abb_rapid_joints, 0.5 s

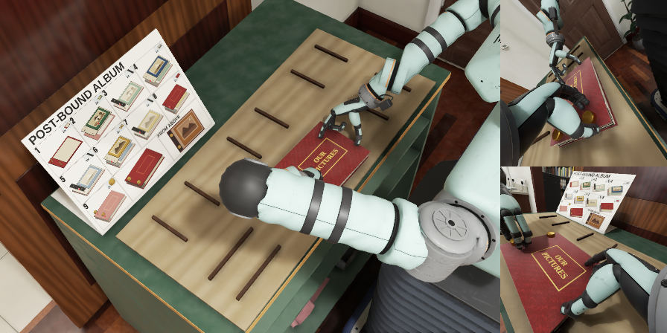R joints 58 63 -82 118 43 -27 92, 412 -84 48, -19 54 -82, 94 34 0, 54, tips 13 -5 103, 13 86 104, 6 36 62. L joints 107 50 -135 119 -46 -8 139, 376 96 53, -1 -4 -100, -23 97 -4, 38, tips 12 -14 104, 20 -64 106, 6 -65 106. Torso joints 270. Base. Camera -5 711 1226, 38 -42 -82, -80 -60 -6
T_ROB_R: MoveAbsJ [58.0,63.5,-81.5,117.6,43.0,-26.9,91.7], vmax, fine, tool0;
T_ROB_R: g_MoveTo 53.6;
T_ROB_R: Set_thumb [13.1,-5.0,102.7];
T_ROB_R: Set_index [13.1,86.4,104.4];
T_ROB_R: Set_middle [5.7,36.1,62.0];
T_ROB_L: MoveAbsJ [107.5,50.0,-135.1,118.9,-45.7,-7.7,138.8], vmax, fine, tool0;
T_ROB_L: g_MoveTo 37.6;
T_ROB_L: Set_thumb [12.4,-14.2,104.5];
T_ROB_L: Set_index [20.3,-64.3,105.5];
T_ROB_L: Set_middle [5.7,-64.6,105.5];
Set_torso [270.4];
Set_base [0.0,0.0,0.0];

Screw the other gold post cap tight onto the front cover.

T_ROB_R: MoveAbsJ [56.9,63.1,-80.8,117.3,41.7,-27.0,92.0], vmax, fine, tool0;
T_ROB_R: g_MoveTo 51.8;
T_ROB_R: Set_thumb [11.0,-3.8,102.7];
T_ROB_R: Set_index [12.5,87.2,104.5];
T_ROB_R: Set_middle [5.7,36.1,61.9];
T_ROB_L: MoveAbsJ [102.8,43.5,-127.5,132.3,35.5,-70.9,146.0], vmax, fine, tool0;
T_ROB_L: g_MoveTo 37.9;
T_ROB_L: Set_thumb [12.8,-13.8,104.5];
Set_base [0.1,0.1,0.0];
